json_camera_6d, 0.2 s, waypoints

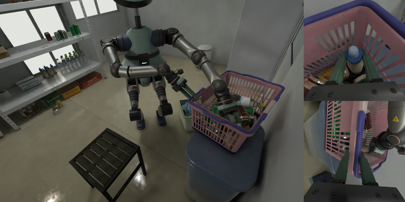R 231 -12 768, 74 67 9, 38 -30 -88, 24. L 398 143 662, 29 94 -16, -95 26 -19, 36. Camera 1297, -9 -77 -63
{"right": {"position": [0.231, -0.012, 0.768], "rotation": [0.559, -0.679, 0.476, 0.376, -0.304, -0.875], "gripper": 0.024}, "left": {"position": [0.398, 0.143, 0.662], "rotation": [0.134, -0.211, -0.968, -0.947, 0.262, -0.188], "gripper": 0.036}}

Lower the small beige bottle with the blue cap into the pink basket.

{"right": {"position": [0.232, -0.010, 0.767], "rotation": [0.556, -0.676, 0.484, 0.367, -0.323, -0.872], "gripper": 0.000}, "left": {"position": [0.398, 0.142, 0.661], "rotation": [0.134, -0.211, -0.968, -0.947, 0.262, -0.188], "gripper": 0.031}}
